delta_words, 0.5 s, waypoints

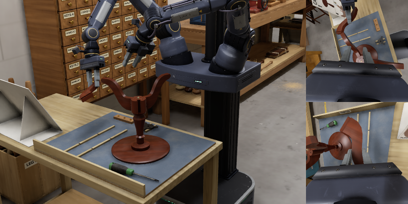R -279 592 1711, 5 89 -45, -81 30 51, 31. L -108 469 1608, -45 84 29, 82 26 51, 36. Base. Camera 848, -1 37 93, 100 3 0

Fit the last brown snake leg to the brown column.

R right 97 up 104 away 45 tipaway 8 cw 33 tipright 11 close 31 L right 9 up 39 away 37 tipnear 12 cw 34 tipleft 31 open 3 B500500500
